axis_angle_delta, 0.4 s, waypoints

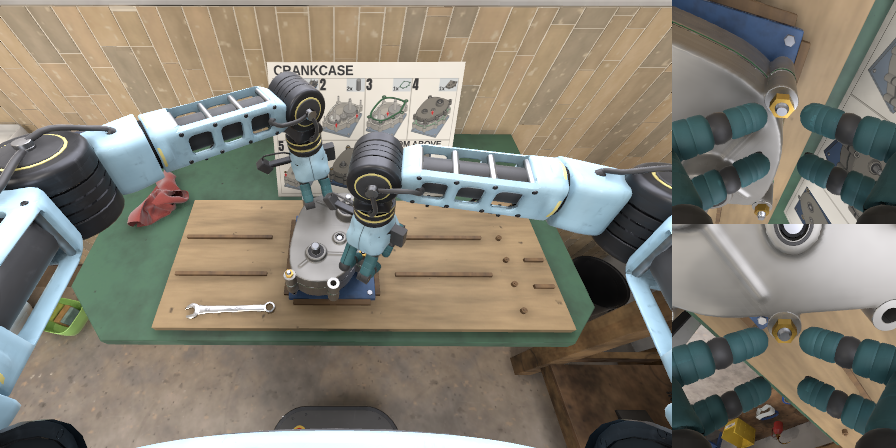R 392 -65 111, -5 -7 -100, 82 -57 0, 16, tips 19 -16 109, 19 16 109, -19 16 108, -19 -16 108. L 545 41 111, 2 -8 -100, 97 25 0, 18, tips 19 17 109, 19 -17 109, -19 -17 109, -19 17 109. Base. Head 0 55. Camera 127 0 606, 57 0 -82, 0 -100 0

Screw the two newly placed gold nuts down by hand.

right position: 2.0 -0.2 0.0; rotation: 0.00 0.00 1.00 60.2; gripper: 1.6; thumb: 0.0 0.0 0.0; index: 0.0 0.0 0.0; middle: 0.0 -0.1 0.0; ring: 0.0 0.1 0.0
left position: 1.4 1.4 0.0; rotation: 0.00 0.00 1.00 60.3; gripper: 1.7; thumb: 0.0 0.1 0.0; index: 0.0 0.0 0.0; middle: 0.0 0.0 0.0; ring: 0.0 0.0 0.0
base: 0.0 0.0 0.0
head: 0.1 0.0
